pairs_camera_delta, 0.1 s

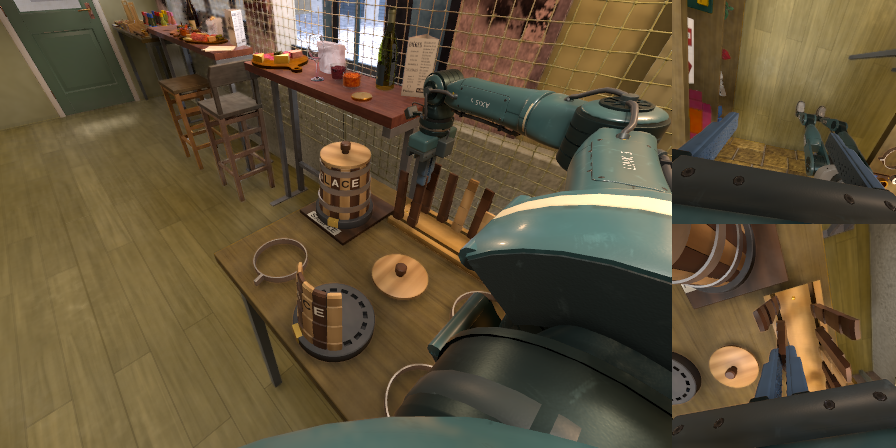R 212 -110 724, 0 75 66, 77 -42 48, 7. L -535 171 -2, 0 75 66, 73 -45 51, 110. Base. Head -43 41. Camera 1425, 0 -75 -66

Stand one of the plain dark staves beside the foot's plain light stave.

R: position x=-6 y=-16 z=-27 rotation rx=+0.0 ry=-1.1 rz=-0.3 grip=-7 | L: position x=+0 y=+0 z=+0 | base forward=+0 left=+0 turn_left=+0.0 | head pan=+0.1 tilt=+0.0
